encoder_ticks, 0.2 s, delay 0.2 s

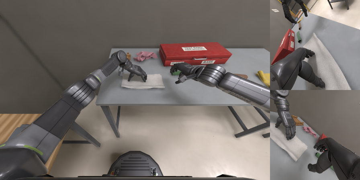R joints 67 65 -71 116 39 -47 51, 533 -240 982, 33 9 -94, 91 23 34, 60, tips 15 9 124, 21 84 125, 4 84 125, -13 85 122, -28 87 110. L joints 69 3 -55 39 82 -69 -71, 610 -16 874, 14 -2 -99, 2 100 -2, 96, tips 15 13 123, 21 -105 124, 4 -107 126, -13 -107 121, -27 -101 104. Torso joints 310. Base. Head 0 49. Camera 84 -2 1396, 64 0 -77, 0 -100 0
2805,2784,1242,3364,2490,1512,2626,60,15,9,124,21,84,125,4,84,125,-13,85,122,-28,87,110,2832,2082,1423,2493,2985,1264,1236,96,15,13,123,21,-105,124,4,-107,126,-13,-107,121,-27,-101,104,310,0,0,2048,2048,2601

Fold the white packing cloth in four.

2803,2783,1241,3363,2489,1513,2626,60,15,9,124,21,84,125,4,85,125,-13,85,122,-28,87,110,2794,2158,1388,2642,2958,1314,1401,96,16,12,123,21,-105,124,4,-107,126,-13,-107,122,-28,-104,102,311,0,0,2048,2048,2601
